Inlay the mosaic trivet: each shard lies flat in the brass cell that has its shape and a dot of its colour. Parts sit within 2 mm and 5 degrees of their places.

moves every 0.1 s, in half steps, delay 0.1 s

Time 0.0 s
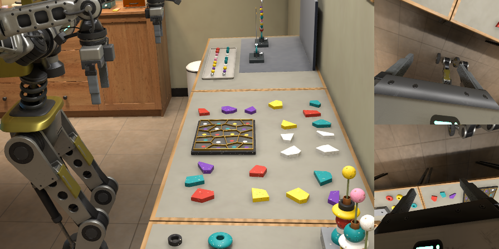C524 R439597527500600500500500600110e369551516 L461610718500600500501500400110e406566764

hold
R500494500 L500494500
R500480500e500482500 L500480500e500482500
R500466500e500464500 L500466500e500464500
R500462500e500458500 L500462500e500458500
R500468500e500464500 L500470500e500466500
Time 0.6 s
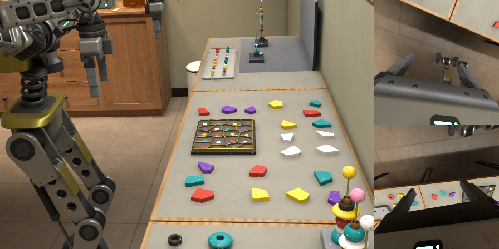C524 R439591527500600500500500600110e369547516 L461604718500600500501500400110e406562764

R500482500e500480500 L500482500e500480500
hold
hold
hold
hold
B501500498
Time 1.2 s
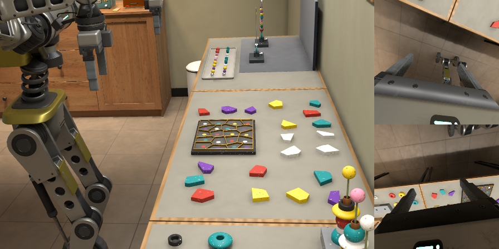C524 R439588527500600500500500600110e369542516 L461601718500600500501500400110e406557764

B506500491
B514500478
B522499464
R501502498 L503502497 B530499451
L503500497 B536498441
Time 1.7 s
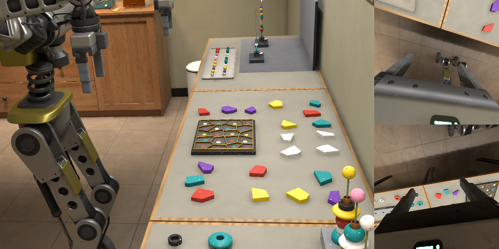C524 R437588521500600500508500600110e366542516 L474601710500600500492500400110e419557761

B541498434
B543497430
R499500498 B544497428
R498500499 L499500498 B543497429
B541497433
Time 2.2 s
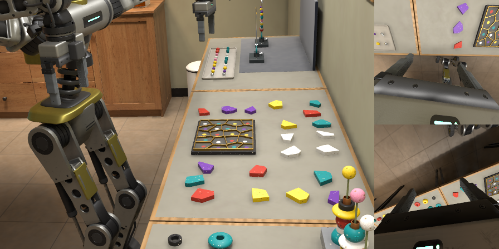C524 R426588503500600500534500594110e357542517 L512601675500600500467500406110e470557740

B537498440
R500500500 B531498449
B524499460
L497498503 B516500474
R501500502 B508500488
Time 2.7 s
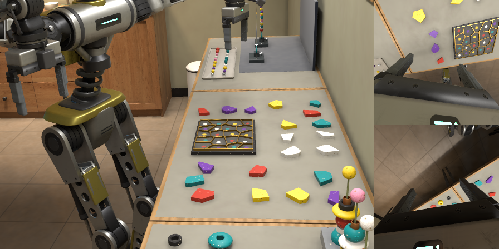C524 R415588491500600500552500586110e349542519 L533601643500600500449500414110e508557713

L499500504 B508500505
R501498502 B518500523
L502502501 B531501538
R510502497 B537502544
B532501536
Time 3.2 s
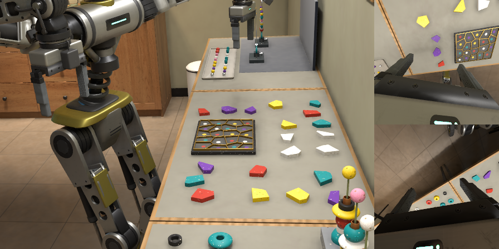C524 R434588487500600500545500589110e362542512 L541601647500600500455500411110e512557713

B517500519
R492498500 L494496500
L494496500 B499500499
B500500501
B503500503
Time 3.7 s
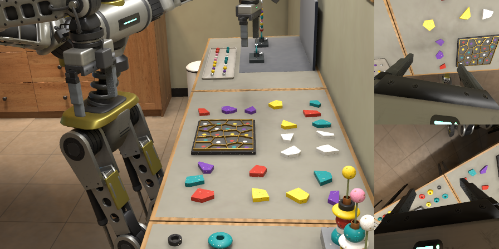C524 R446588485500600500541500591110e378543504 L545601651500600500459500409110e514557715

B504500505
B505500506
B506500507
B507500507
B507500508
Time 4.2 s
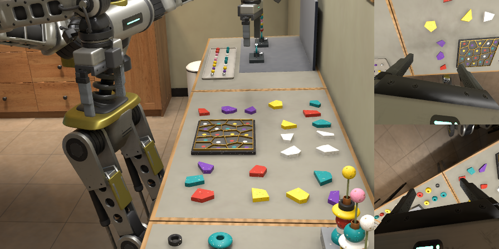C524 R452588485500600500539500592110e382543502 L547601652500600500461500408110e514557716

B508500509
B508500510
B509500511
B509500511
B510500511
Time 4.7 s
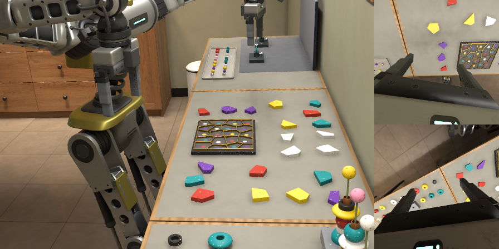C524 R461588484500600500535500594110e390543499 L550601655500600500465500406110e515557717

B510501512
B510501513
B510500512
B511500512
B511500512
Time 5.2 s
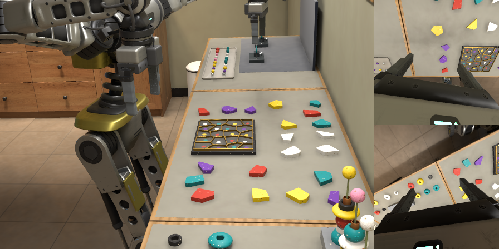C524 R473588484500600500531500595110e401543496 L553601659500600500469500405110e515557719

B511500513
B510500513
B510500512
B510500511
B509500511
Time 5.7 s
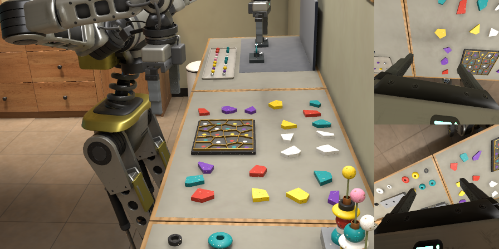C524 R485588484500600500526500596110e413543492 L557601663500600500474500403110e516557721

B509500511
R498500501 B508500510
B508500509
B507500508
B506500507
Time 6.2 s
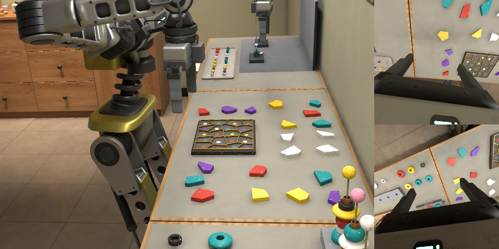C524 R494588484500600500523500597110e422543490 L559601666500600500478500403110e516557723

B506500507
B505500506
B504500505
B503500504
hold
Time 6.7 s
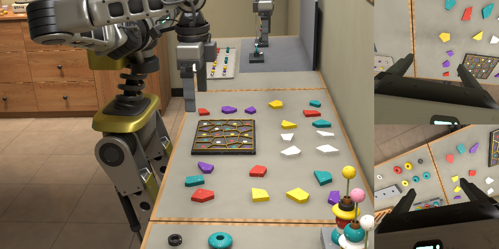C524 R500588485500600500520500598110e428543489 L561601668500600500480500402110e516557724

B501500501
hold
hold
hold
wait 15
L484526482
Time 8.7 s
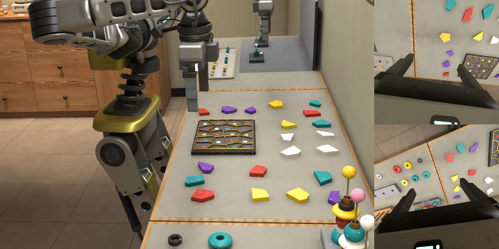C524 R500588485500600500520500598110e429543489 L561601668500600500480500402110e516557724

L466552462
L457568452
L452574447
L449578444
L451576443
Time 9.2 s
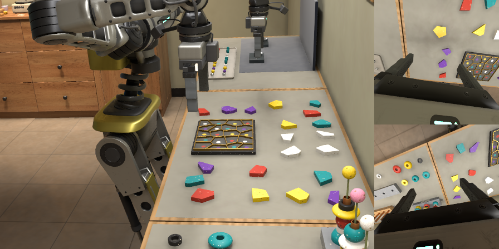C524 R500588485500600500520500598110e429543489 L552615658500600500480500402110e519560722

L457566452e532510472
L464554462
L479530479
hold
L500500500
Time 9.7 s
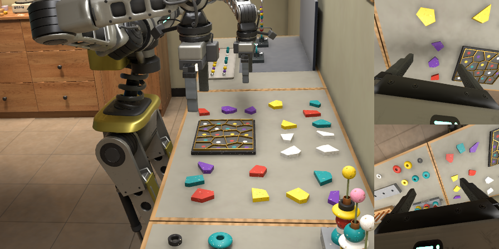C524 R500588485500600500520500598110e429543489 L541631647500600500480500402110e526563716

hold
hold
L504500499499502498500
L509500495497504497500
L516502489496508493500
L522504483492512488500
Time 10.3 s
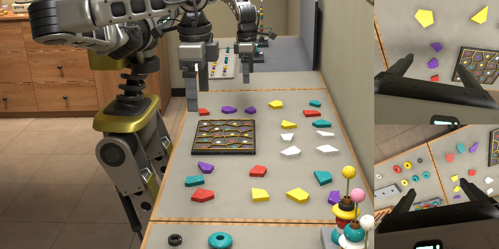C524 R500588485500600500520500598110e429543489 L543631646502600498478499402110e526564716

L531504477491518482500
L538502473489524476500e502496499
L545500467486528473500e501496498
L549496459485534469500e503500495
L551490452486540464500e505498495
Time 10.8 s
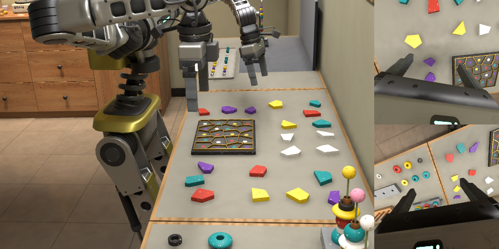C524 R500588485500600500520500598110e429542489 L553632638521597485457496410110e527564716

L549484447486546458500e503498497
L546478441487552454500e503502497
L540470435488556451500e506502492
L532466429491562446500e508500492
L519462426492568442500e505504495
